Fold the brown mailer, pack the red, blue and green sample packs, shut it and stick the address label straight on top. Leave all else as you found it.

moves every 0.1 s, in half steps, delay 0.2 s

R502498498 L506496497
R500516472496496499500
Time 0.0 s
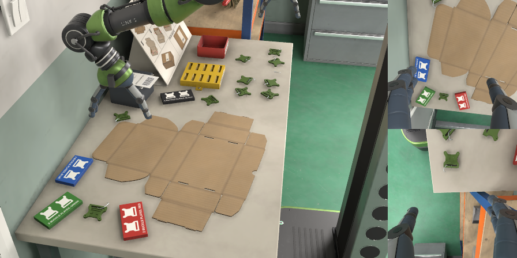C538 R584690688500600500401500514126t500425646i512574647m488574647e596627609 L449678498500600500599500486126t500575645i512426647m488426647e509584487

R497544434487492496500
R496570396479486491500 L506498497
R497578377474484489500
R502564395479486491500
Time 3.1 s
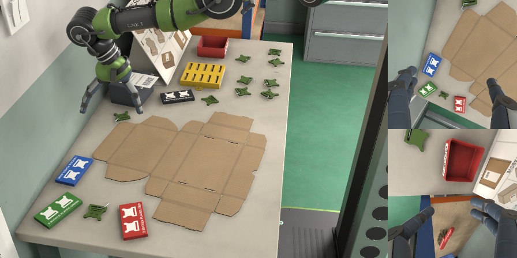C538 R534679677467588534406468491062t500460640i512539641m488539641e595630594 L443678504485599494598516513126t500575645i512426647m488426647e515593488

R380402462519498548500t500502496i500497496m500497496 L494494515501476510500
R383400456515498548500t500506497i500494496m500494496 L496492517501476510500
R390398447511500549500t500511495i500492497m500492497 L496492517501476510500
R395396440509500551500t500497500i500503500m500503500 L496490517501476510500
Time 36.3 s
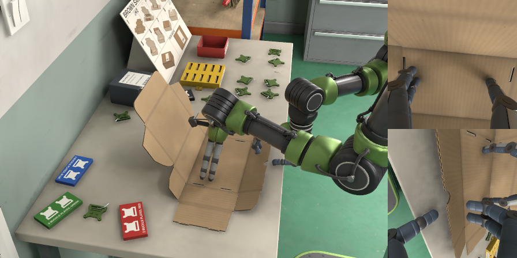C538 R548716495441579517424438521046t500468630i512531631m488531630e642662532 L512716495486599502526502597124t500571647i512426647m488435649e584662426

L480476412t500505498m500487496
L474492397t500504499m500489497
L473510400m500494498
L479526415
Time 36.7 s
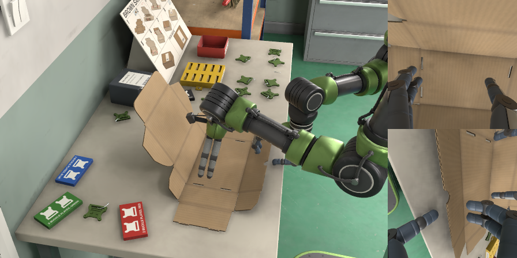C538 R548716495441579517424438521046t500468630i512531631m488531630e642662532 L509709485486599502525501597126t500573646i512426647m488430648e587663423

L487538445
L494546471
L499550490
L501548496
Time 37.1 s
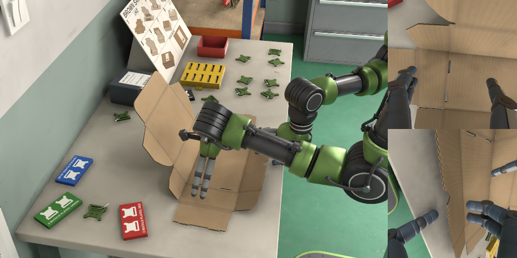C538 R548716495441579517424438521046t500468630i512531631m488531630e642662532 L505712473486599502525501597126t500575646i512426647m488426647e588663421

L501536498
hold
Lm500502501
hold
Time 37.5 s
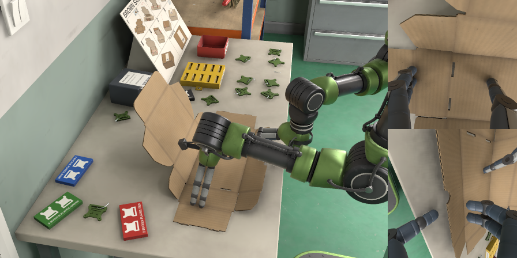C538 R548716495441579517424438521046t500468630i512531631m488531630e642662532 L505717472485599503525501597126t500575646i512426647m488425646e588663420

hold
R483502505
R468500511500498500500 Lt500499500m500503501
R456494514
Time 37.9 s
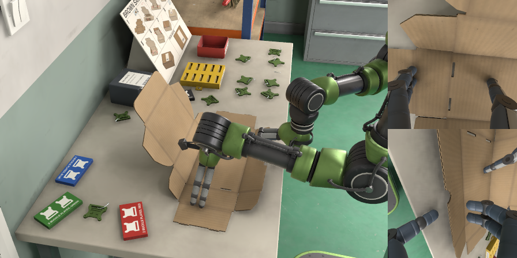C538 R548716495441579517424438521046t500468630i512531631m488531630e642662532 L505717472485599503525501597126t500575646i512426647m488425646e588663420

R456486514
R458472512500498500500 L503530497m500504502
R459460511
R456454512
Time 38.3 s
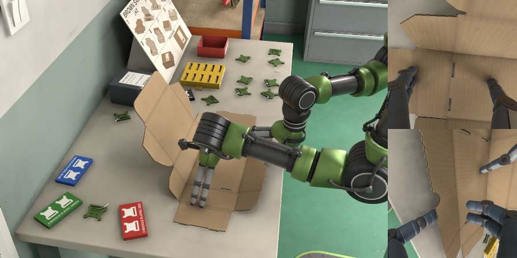C538 R542714497440579516424438521046t500468630i512531631m488531630e638663529 L505717472485599502525501597126t500576645i512426647m488425646e588663420

R447454512
R438464515t500503499 Lm500505503
R430476517t500505499
R426492518t500506498
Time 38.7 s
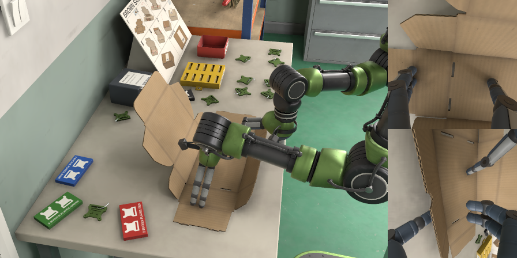C538 R535707499440579516424438520050t500464630i512531631m488531630e633663526 L505717472485599502525501597126t500576645i512426647m488425646e588663420

R428506517t500507498
R438514515 Lt500498501m500506502
R453516511t500507498
R471514508t500506499
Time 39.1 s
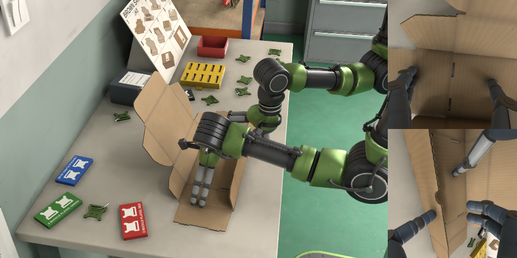C538 R526706501441579516424438520049t500465630i512531631m488531630e626664523 L505717472485599502525502597126t500576645i512426647m488425647e588663420

Rt500504500
Rt500503501
Rt500502501 Lt500498502
Rt500501501 Lm500507503
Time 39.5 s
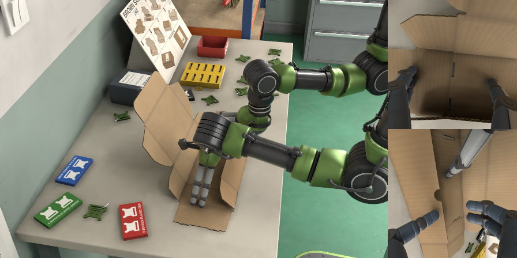C538 R521707503441579516424439520044t500470628i512531631m488531630e622663522 L505717472485599502525502597126t500576645i512426647m488425646e588663420

Rt500501501 Lt500497502
R502498499t500492512i500508509m500508509 Lt500497501
R523488494t500486520i500514515m500514516
R546482487t500471518i500520513m500520513
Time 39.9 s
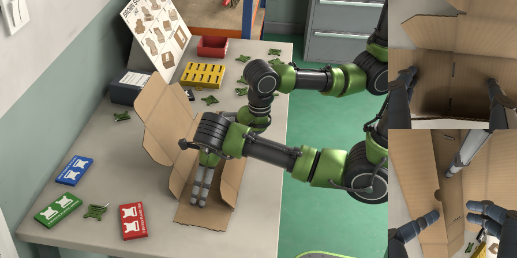C538 R521707503441579516424439520044t500470628i512531631m488531630e622663522 L505717471485599502525502597126t500576646i512426647m488425646e588663420

R566488482t500468510i500525506m500525507
R574484490496510499500t500465500i500526502m500526502 Lt500497501m500508502
R586476510489526499500t500477497i500520500m500520500
R589464536481548497500t500489497 Lm500508503
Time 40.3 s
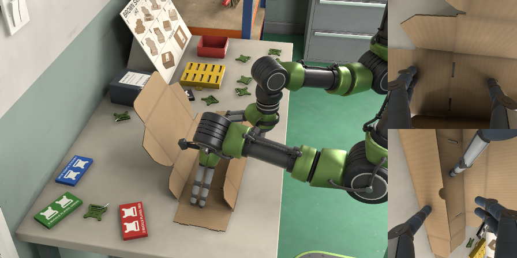C538 R527704501440579516424438520091t500445649i512554647m488554646e627664523 L505717472485599502525501597126t500576645i512426647m488425646e588663420

R587454561472568497500t500499499m500504500 Lm500509503
R578454580465582495500i500501500 Lt500496502m500509504
R566464590465590493500
R555480595466592489500
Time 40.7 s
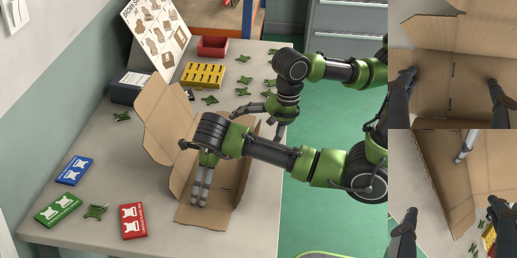C538 R542699505445581521431442543126t500424646i512574646m488574646e639663527 L505717472485599502525501597126t500576645i512426647m488425646e588663420

R543494596469592484500 Lm500510504
R535504598470592481500
R531508597470592479500
R531510597470594479500 Lt500495502
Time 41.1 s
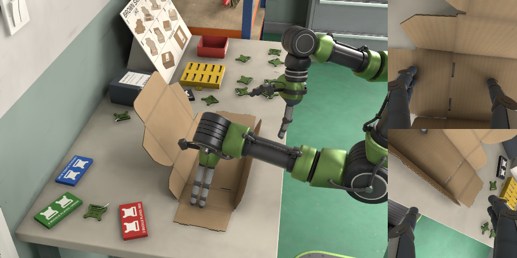C538 R553694521464589528461458582126t500425646i512574646m488574647e649661524 L505717472485599502525501597126t500576645i512426647m488425646e588663420

R531512599470592481500 Lm500510504
R524510582477576483500 Lm500511504
R514506552487548489500
hold
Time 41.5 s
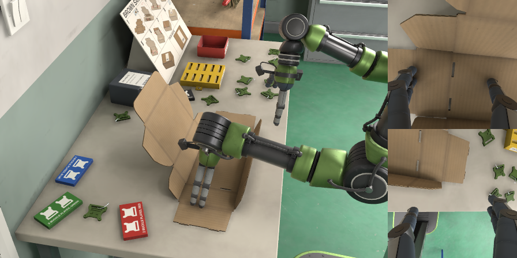C538 R559696538489597523508477597126t500425646i512574646m488574647e645661517 L505717472485599502525501597126t500576645i512426647m488425646e588663420

R499502504 Lm500512504
hold
hold
Lm500512504
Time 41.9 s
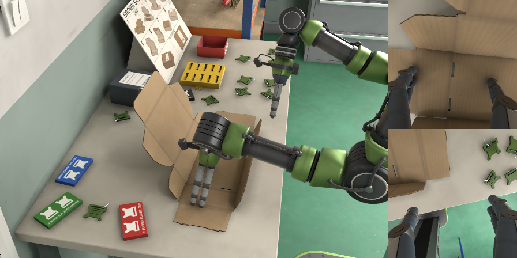C538 R562697544498598518527483595126t500425646i512574646m488574647e642662516 L505717472485599502525501597126t500576645i512426647m488425646e588663420

hold
Lm500513505
hold
Lt500494502
hold
Lm500514504
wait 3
R492520502 Lm500515505
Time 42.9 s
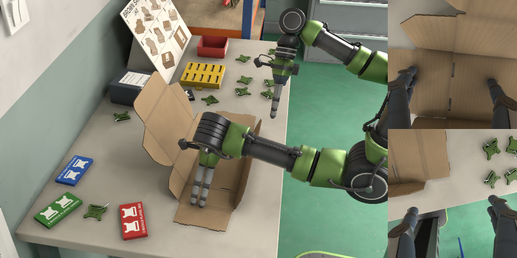C538 R562697544498598519527482595126t500425646i512574646m488574647e642662516 L505717472485599502525502597126t500576645i512426647m488425646e588663420

R488540503
R485554504 Lt500493503
R483560505500498500500
R475562507 Lm500516505
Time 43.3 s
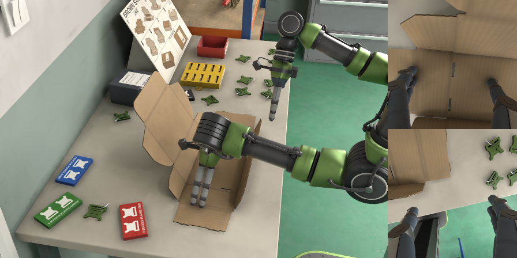C538 R561701544498598519527482595126t500425646i512574646m488574647e642662516 L505717472485599502525502597126t500576645i512426647m488425646e588663420

R465560509499500502500 Lm500516506
R454542513497500505500
R443520513496500509500
R439502510497498511500
